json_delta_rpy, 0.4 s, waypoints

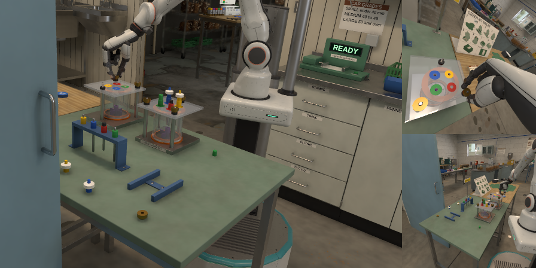R 173 -568 172, -1 0 -100, 43 -90 0, 0, tips 4 52 176, 38 79 178, 9 63 99, -14 59 88, -31 57 80. Base. Camera 1745 91 611, -92 -16 -37, -21 97 11

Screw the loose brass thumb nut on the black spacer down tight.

{"arm": {"position": {"x": 0.1, "y": -0.4, "z": -0.2}, "thumb": {"thumb_x": 12.9, "thumb_y": 2.2, "thumb_z": -1.5}, "index": {"index_x": -8.2, "index_y": -2.0, "index_z": -2.0}, "middle": {"middle_x": 0.0, "middle_y": -0.1, "middle_z": -0.4}, "ring": {"ring_x": -0.1, "ring_y": -0.1, "ring_z": -0.2}, "little": {"little_x": 0.6, "little_y": 0.0, "little_z": -0.3}}, "base": {"forward": -0.2, "left": -0.1, "turn_left": 0.0}}
